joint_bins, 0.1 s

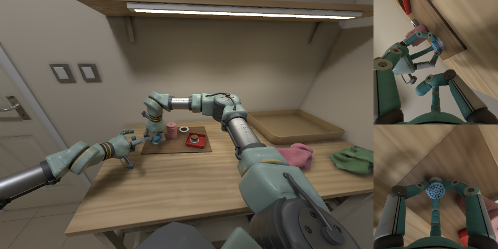R joints 100 42 -99 87 -123 93 -55, 621 -273 35, 29 -3 -96, -28 -96 -5, 34, tips 0 -25 147, 22 13 146, -21 12 146. L joints 90 15 -97 93 -131 26 -149, 585 -176 81, 39 -82 -42, -18 38 -91, 91, tips 0 -27 98, 58 -33 147, -58 -33 147. Torso joints 246. Base. Head -39 31. Camera 96 -58 454, 66 -54 -52, -63 -77 0

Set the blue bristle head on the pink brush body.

134 128 128 127 130 133 124 35 128 128 128 128 128 128 128 128 128 128 128 128 128 128 128 128 164 128 128 128 128 128 128 128 128 128 128 128 128 128 128 128
